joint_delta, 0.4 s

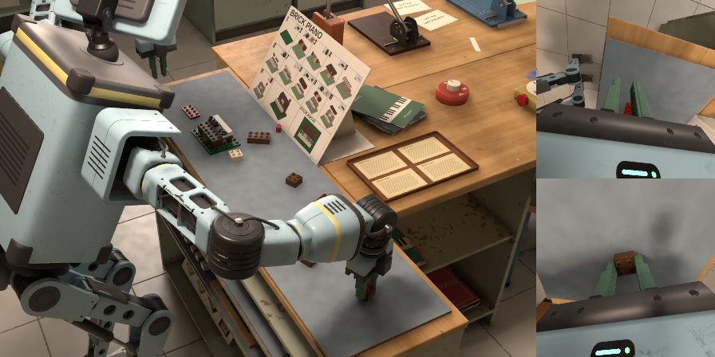R joints 95 93 -76 89 91 -80 -107, 383 -638 832, 0 -1 -100, 97 23 0, 30. L joints 123 70 -91 121 92 -91 -46, 429 333 895, 0 0 -100, 99 -13 0, 18. Torso joints 361. Base. Camera -414 -1357 1993, 46 62 -63, 80 -60 0

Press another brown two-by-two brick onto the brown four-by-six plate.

R523509551582500425533470
